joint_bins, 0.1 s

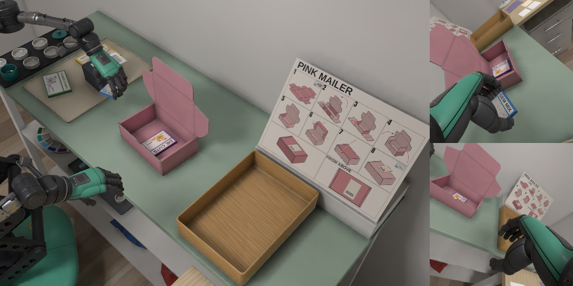R joints 115 110 -91 131 93 -51 3, 438 -349 1004, 24 9 -97, 91 32 25, 50, tips 15 14 125, 21 79 125, 4 79 125, -12 80 121, -28 82 109. L joints 84 58 -70 108 92 -62 -10, 514 129 924, -3 -3 -100, -54 84 -1, 56, tips 15 -10 124, 21 -83 125, 4 -79 125, -13 -76 122, -28 -82 109. Torso joints 198. Base. Camera 508 -1064 1947, 20 63 -75, 95 -31 0

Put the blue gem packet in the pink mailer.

128 128 128 128 128 128 128 133 128 128 128 128 128 128 128 128 128 128 128 128 128 128 128 131 110 126 114 126 126 127 108 128 128 128 128 128 128 128 128 128 128 128 128 128 128 128 128 128 128 128
